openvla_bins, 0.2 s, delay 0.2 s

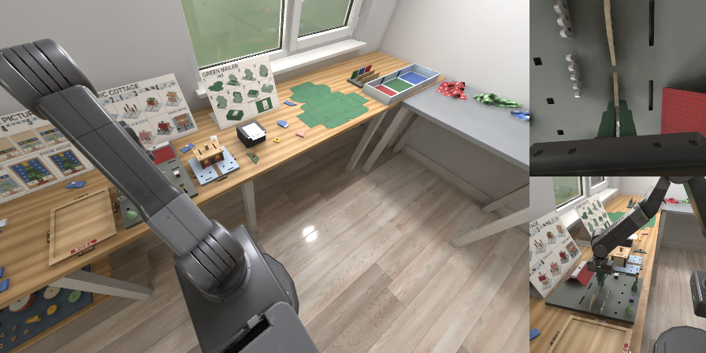R -501 -14 838, 0 60 80, -55 -67 50, 4. Base. Camera 706, 0 -60 -80

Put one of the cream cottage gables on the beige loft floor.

131 120 120 128 132 134 0 128 128 128
